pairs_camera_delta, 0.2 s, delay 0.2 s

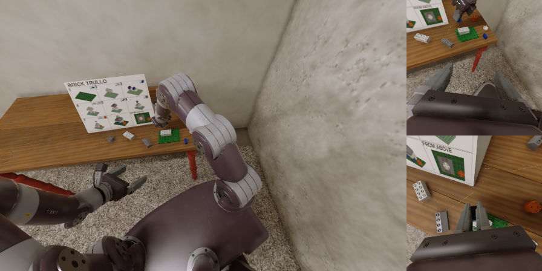R -255 -74 887, -34 15 93, 77 -53 37, 14. L -282 157 608, 30 -20 93, 91 34 -23, 94. Base. Camera 779, 0 -55 -83

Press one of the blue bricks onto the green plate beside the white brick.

R: position x=+4 y=+21 z=-17 rotation rx=+4.2 ry=+9.3 rz=+10.9 grip=-14 | L: position x=+0 y=+0 z=+0
